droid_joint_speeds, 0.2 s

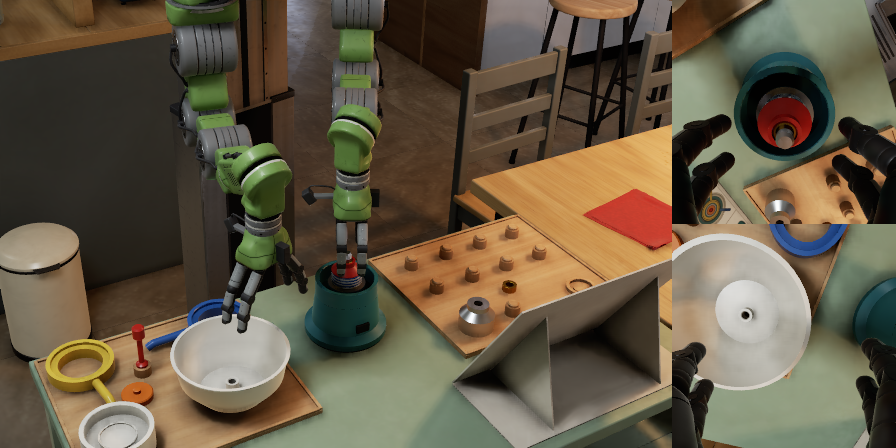R joints 23 -5 88 35 109 161 -12, 493 -369 184, 0 0 -100, -14 99 0, 126, tips 18 -74 147, 18 74 147, -18 74 147, -18 -74 147. L joints -42 18 63 34 115 154 117, 465 -151 177, 0 0 -100, -77 64 0, 90, tips 19 53 147, 18 -53 147, -18 -53 146, -18 53 147. Torso joints 656. Base. Camera 1540 -1131 1144, -64 56 -53, 65 76 2

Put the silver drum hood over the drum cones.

[0.00, 0.00, 0.00, 0.00, 0.00, 0.00, 0.00, 0.00, 0.000, 0.000, 0.000, 0.000, 0.000, 0.000, 0.000, 0.000, 0.000, 0.000, 0.000, 0.000, 0.27, -0.02, 0.01, 0.00, 0.04, -0.05, -0.23, 0.27, 0.000, 0.000, 0.000, 0.000, 0.000, 0.000, 0.000, 0.000, 0.000, 0.000, 0.000, 0.000, 0.000, 0.000, 0.000, 0.00]
